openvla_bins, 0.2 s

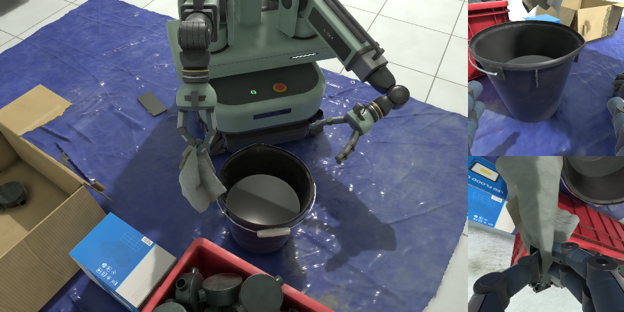R -84 -25 859, 0 95 32, 100 0 0, 0, tips 0 -5 146, 12 6 147, -12 4 147. L 285 -45 1118, -84 54 8, -39 -70 60, 126, tips 0 75 145, 12 -74 147, -12 -74 147. Camera 1136, 0 -62 -79

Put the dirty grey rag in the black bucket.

128 128 128 128 128 128 0 128 128 128 128 128 128 128 128 128 128 128 128 128 128 128 255 128 128 128 128 128 128 128 128 128
